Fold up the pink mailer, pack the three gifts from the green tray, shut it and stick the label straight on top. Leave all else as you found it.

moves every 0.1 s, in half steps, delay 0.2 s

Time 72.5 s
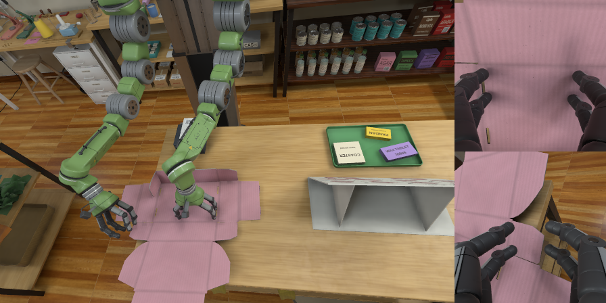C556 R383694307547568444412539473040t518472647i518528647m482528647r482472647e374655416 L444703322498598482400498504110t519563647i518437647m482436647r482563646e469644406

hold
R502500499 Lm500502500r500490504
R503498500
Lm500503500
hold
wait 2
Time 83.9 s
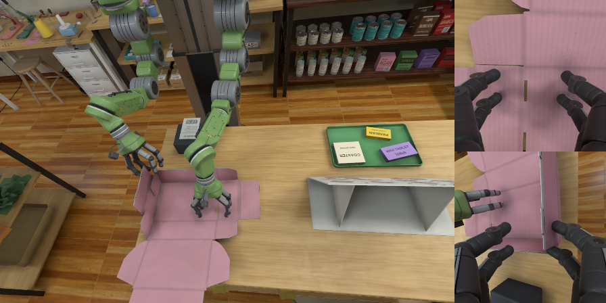C556 R405674352537582457410543504052t518468646i518535647m482530646r482468647e388660445 L459702322499594465400500503080t518548647i518452647m482452647r482547647e477655417

R410494490m500504501
R427478483503496505500t500494500i500498499m500512501r500494500 Lr500503501
R459464465511492512500t500489500i500508499m500515500r500489500 Lm500502501
R494456446518488519500i500512500m500510499r500490500
R524452432523484523500i500510500
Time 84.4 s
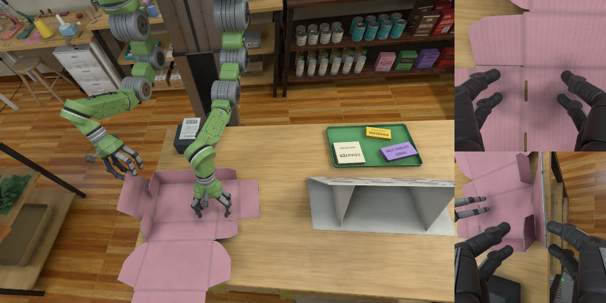C556 R387670349536585461408540503054t518463647i518532646m482539647r482463647e381653437 L459702322499594465400500502080t518548647i518452647m482452647r482548647e477655417

R539454429524484524500i500506500
R530468452517490517500
R512488479i500502500 Lr500503501
L503548508502502499500
Rm500499500 L500548507
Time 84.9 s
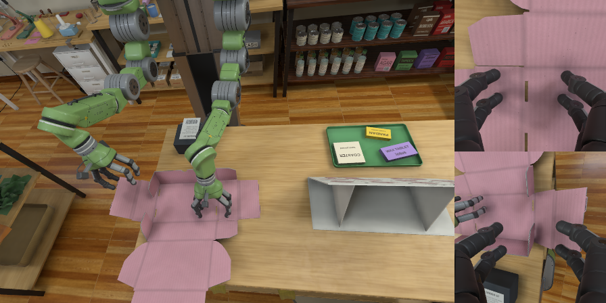C556 R392660337525595479403525498070t518457646i518542646m482544646r482457647e384634418 L460702322499594465400500503080t518548647i518452647m482453646r482549647e477655418

R505506497
R534528486501500509500
R569554476504500519500e546510492 Le501520509
R589568470504502524500 Lm500502502r500503501
R590568469503502525500
